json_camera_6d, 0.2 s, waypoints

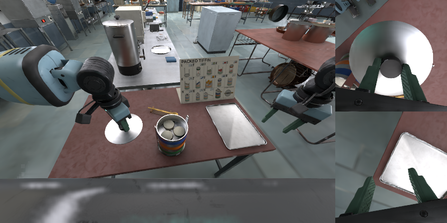R 400 47 413, 0 66 75, -73 -51 45, 58. L -171 51 427, -1 66 75, -72 -52 45, 35. Base. Head 0 49. Camera 587, 0 -66 -75
{"right": {"position": [0.400, 0.047, 0.413], "rotation": [-0.682, 0.552, -0.480, -0.731, -0.512, 0.451], "gripper": 0.058}, "left": {"position": [-0.171, 0.051, 0.427], "rotation": [-0.691, 0.541, -0.479, -0.723, -0.524, 0.450], "gripper": 0.035}, "base": [0.000, 0.000, 0.000], "head": [0.000, 0.849]}

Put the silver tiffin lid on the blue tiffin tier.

{"right": {"position": [0.399, 0.047, 0.413], "rotation": [-0.678, 0.554, -0.484, -0.735, -0.509, 0.447], "gripper": 0.058}, "left": {"position": [-0.010, 0.013, 0.432], "rotation": [-0.684, 0.550, -0.478, -0.729, -0.517, 0.448], "gripper": 0.025}, "base": [-0.001, 0.000, 0.000], "head": [0.000, 0.848]}
